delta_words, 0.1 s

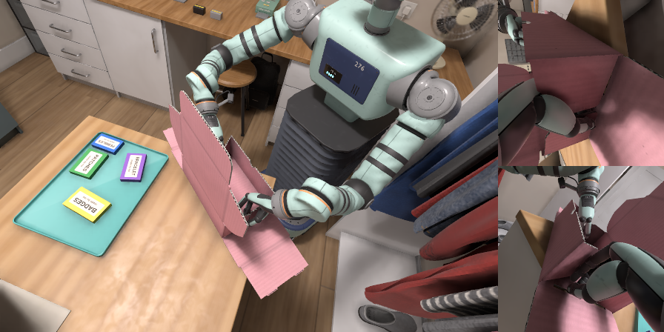R -8 578 453, 14 94 -30, 22 -32 -92, 3, tips 13 32 104, 18 47 105, 3 48 105. L 65 582 252, -47 78 -42, 60 -7 -79, 0, tips 13 -30 105, 17 -40 105, 3 -42 104. Base. Camera 1439, 11 80 59, 99 -14 0

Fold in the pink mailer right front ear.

R right 20 near 11 tipaway 3 tipright 4 open 1t500500500i500501500m500500501 L down 6 near 1 tipaway 0t507484494i500504499m500501499 B500500500
